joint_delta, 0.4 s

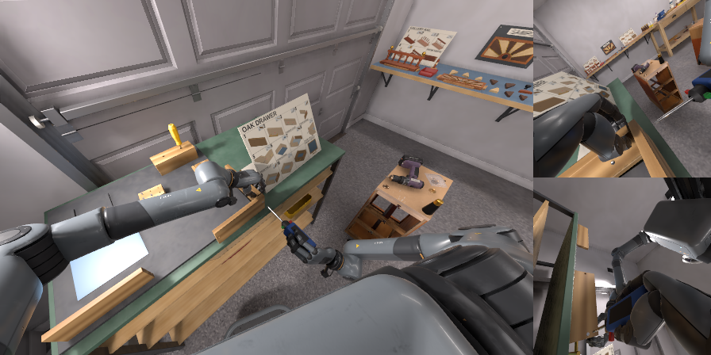R joints 3 65 -68 85 -146 -86 128, 328 -199 39, 93 37 8, -34 70 63, 36, tips 7 19 122, 25 68 124, 6 76 125, -14 67 121. L joints 62 36 -81 99 62 -30 13, 522 -126 82, 1 -20 -98, -34 92 -19, 12, tips 17 -34 123, 25 -63 125, 6 -62 124, -14 -62 120. Torso joints 722. Base. Camera 124 -27 635, 62 -22 -75, -33 -94 0

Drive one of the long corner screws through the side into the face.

R530500498484491507539485t511545482i498475490m500482494r500494498 L500501499500503499498488t506459476i498528487m500513494r500505498 B500500500
